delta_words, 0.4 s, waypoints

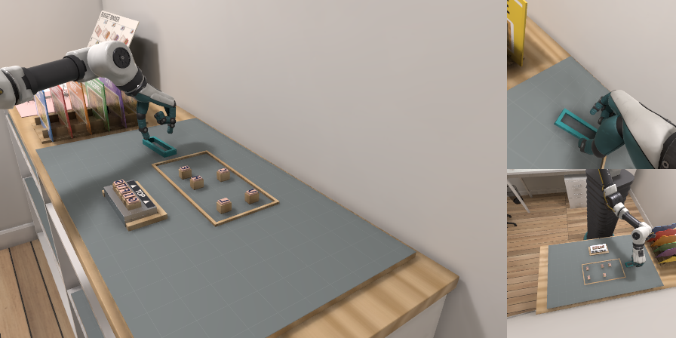R -234 380 962, 0 100 0, 75 0 66, 33, tips 15 14 124, 15 79 126, 6 44 74, -10 40 65, -21 39 59. Base. Camera 440, 1 45 89, 100 -2 0

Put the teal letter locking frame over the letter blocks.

R down 30t500500500i500500500m500500499r500500500l500500500 B500500500
